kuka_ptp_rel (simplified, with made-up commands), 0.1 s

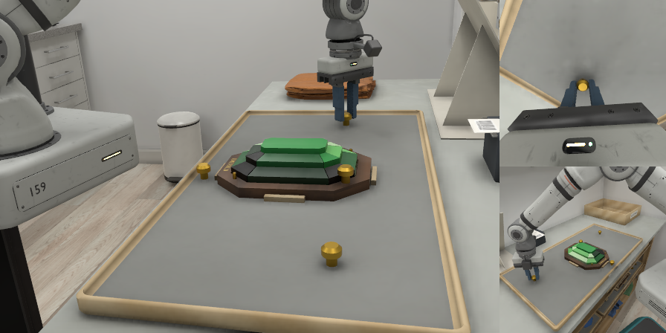R joints -53 52 79 0 50 82, 445 517 40, 0 0 -100, -48 -88 0, 23. Torso joints 505. Camera 832 -497 340, -50 79 -35, 86 51 -7

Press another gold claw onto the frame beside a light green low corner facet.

PTP_REL {A1 0.05, A2 -1.26, A3 0.22, A4 0.00, A5 1.06, A6 -0.05}
GRIP(0.5)
